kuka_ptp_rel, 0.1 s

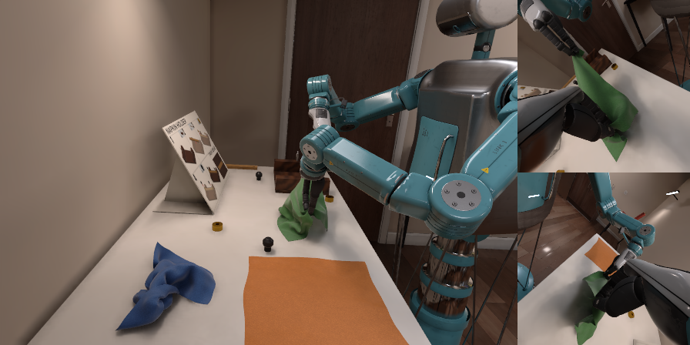R joints 60 35 -47 112 83 -84 -22, 419 -89 197, 0 0 -100, 8 100 0, 0, tips 16 38 124, 17 50 125, 4 47 125. L joints 50 28 -45 93 76 -80 -44, 464 90 92, 0 0 -100, -3 100 0, 0, tips 14 -38 125, 18 -51 126, 4 -52 125. Torso joints 347. Base. Camera 605 895 436, 0 -95 -30, -100 -2 4

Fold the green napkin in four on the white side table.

R: PTP_REL {A1 -1.99, A2 0.67, A3 -0.53, A4 0.34, A5 -1.01, A6 1.35, A7 -1.38}
R: GRIP(0.2)
L: PTP_REL {A1 -0.49, A2 -0.14, A3 -0.15, A4 -1.51, A5 -0.09, A6 0.79, A7 -1.60}
